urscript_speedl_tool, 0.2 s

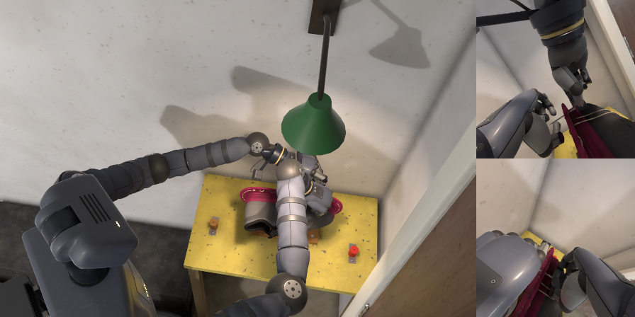R 233 1261 676, -9 99 11, 98 11 -16, 0, tips 17 39 107, 19 50 108, 7 44 67, -10 42 60, -21 40 54. L 246 1261 729, 49 82 -29, -81 55 17, 4, tips 18 -33 106, 18 -61 108, 7 -43 73, -10 -41 64, -21 -39 58. Base. Camera 1487, 1 83 55, 100 -1 0

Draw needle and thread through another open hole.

speedl(in_tool([-0.040, 0.001, -0.008, 0.00, 0.00, 0.00]), a=5) # right
rq_move(255) # right
set_thumb([0.000, 0.000, 0.000]) # right
set_index([0.000, 0.000, 0.000]) # right
set_middle([0.000, 0.000, 0.000]) # right
set_ring([0.000, 0.000, 0.000]) # right
set_little([0.000, 0.000, 0.000]) # right
speedl(in_tool([0.000, 0.000, 0.000, 0.00, 0.00, 0.00]), a=5) # left
rq_move(244) # left
set_thumb([0.000, 0.000, 0.000]) # left
set_index([0.000, 0.000, 0.000]) # left
set_middle([0.000, -0.007, 0.007]) # left
set_ring([0.000, 0.000, 0.000]) # left
set_little([-0.003, -0.001, 0.006]) # left
set_base([0.000, 0.000, 0.00])
